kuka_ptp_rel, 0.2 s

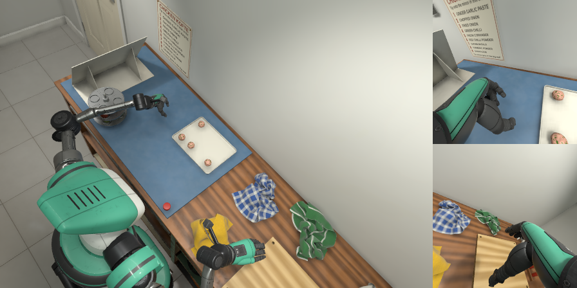R joints 107 98 -49 134 -101 98 -127, 378 -387 304, 21 -11 -97, 88 -41 24, 96, tips 15 -12 123, 21 106 124, 4 106 125, -13 107 122, -28 104 102. L joints 77 74 -57 104 57 -69 83, 603 372 130, 30 -31 -90, -72 -69 0, 34, tips 15 -13 124, 15 -80 126, 6 -43 74, -10 -40 66, -22 -39 60. Torso joints 204. Base. Camera 67 -382 1354, 42 31 -85, 74 -66 13

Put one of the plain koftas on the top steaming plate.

R: PTP_REL {A1 -0.03, A2 -0.06, A3 -0.02, A4 -0.04, A5 -0.05, A6 0.01, A7 0.01}
L: PTP_REL {A1 0.83, A2 -10.65, A3 -1.20, A4 -5.96, A5 -6.93, A6 -3.56, A7 4.01}
L: GRIP(33.7)
